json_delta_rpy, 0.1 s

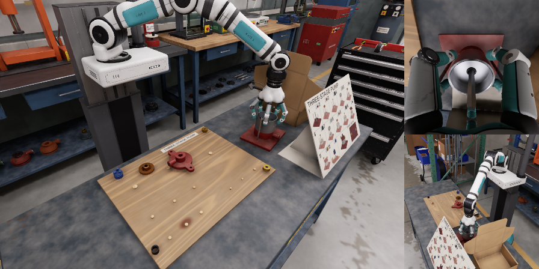R 621 405 109, -1 0 -100, 71 70 0, 96, tips 0 -56 146, 53 -17 147, 33 45 147, -32 46 147, -54 -17 146. Base. Camera 1030 -377 609, -59 56 -59, 68 73 1

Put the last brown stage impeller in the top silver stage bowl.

{"arm": {"position": {"x": 0.3, "y": 0.6, "z": 3.3}, "grip": 0.59, "thumb": {"thumb_x": 0.0, "thumb_y": 5.2, "thumb_z": -0.6}, "index": {"index_x": -6.3, "index_y": 2.0, "index_z": 0.0}, "middle": {"middle_x": -3.6, "middle_y": -4.9, "middle_z": 0.0}, "ring": {"ring_x": 3.5, "ring_y": -4.3, "ring_z": 0.0}, "little": {"little_x": 5.0, "little_y": 1.9, "little_z": 0.0}}}
